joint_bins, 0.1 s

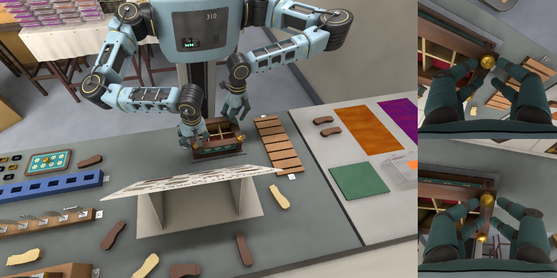R joints 66 32 -71 103 77 -103 151, 427 -93 93, -10 -1 -100, 12 -99 -1, 27, tips 18 -20 130, 19 23 131, -19 11 128, -19 -12 128. L joints 98 36 -106 128 -98 80 -152, 354 88 94, 10 4 -99, -43 90 0, 28, tips 20 22 130, 19 -22 131, -19 -14 128, -19 14 128. Torso joints 671. Base. Camera 840 -119 691, -56 11 -82, 20 98 -1

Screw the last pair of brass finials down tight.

128 128 128 128 128 128 128 67 128 127 129 128 129 129 128 129 128 128 127 128 128 128 128 128 128 128 128 66 128 128 128 128 128 128 128 127 128 128 129 128 128 128 128 128
